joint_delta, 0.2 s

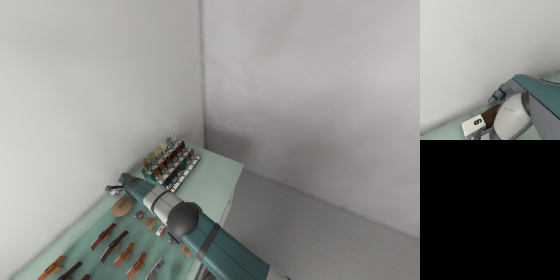R joints -83 74 46 6 56, 130 846 20, -44 51 -74, 75 66 0, 40, tips 15 9 124, 16 84 125, 6 44 74. Torso joints 478. Base. Head 28 42. Camera 14 213 727, 66 35 -67, 47 -88 0

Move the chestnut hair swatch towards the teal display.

R500508495496500499t500500500i500500500m500500500 B500500500
